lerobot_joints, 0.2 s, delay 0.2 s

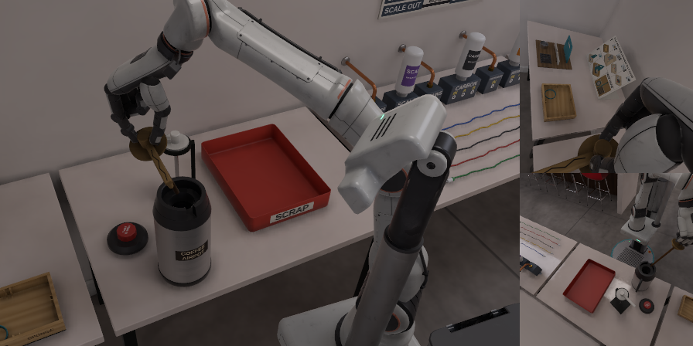R joints -44 6 66 -18 92 -39, 420 424 1336, -9 -5 -100, 54 83 -9, 10, tips 21 43 176, 22 86 178, 9 64 89, -14 61 79, -31 60 72. Torso joints 504. Base. Camera -403 531 1986, 68 -30 -67, -35 -93 7
{"j1.pos": -43.7, "j2.pos": 5.6, "j3.pos": 66.3, "j4.pos": -18.3, "j5.pos": 92.3, "j6.pos": -39.3, "grip.pos": 8, "thumb_x.pos": 21.3, "thumb_y.pos": 43.4, "thumb_z.pos": 176.1, "index_x.pos": 21.9, "index_y.pos": 86.0, "index_z.pos": 178.2, "middle_x.pos": 9.2, "middle_y.pos": 64.2, "middle_z.pos": 88.9, "ring_x.pos": -14.1, "ring_y.pos": 61.3, "ring_z.pos": 79.3, "little_x.pos": -31.1, "little_y.pos": 59.6, "little_z.pos": 71.9, "t1.pos": 504.2, "forward.pos": 0.0, "left.pos": 0.0, "turn_left.pos": 0.0}

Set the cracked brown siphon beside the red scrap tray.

{"j1.pos": -39.9, "j2.pos": 4.7, "j3.pos": 66.3, "j4.pos": -19.7, "j5.pos": 95.8, "j6.pos": -33.8, "grip.pos": 0, "thumb_x.pos": 23.6, "thumb_y.pos": 64.3, "thumb_z.pos": 169.4, "index_x.pos": 25.2, "index_y.pos": 64.2, "index_z.pos": 170.8, "middle_x.pos": 9.1, "middle_y.pos": 64.2, "middle_z.pos": 88.8, "ring_x.pos": -14.3, "ring_y.pos": 61.7, "ring_z.pos": 79.0, "little_x.pos": -30.5, "little_y.pos": 59.6, "little_z.pos": 72.0, "t1.pos": 504.2, "forward.pos": -0.2, "left.pos": 0.0, "turn_left.pos": 0.0}
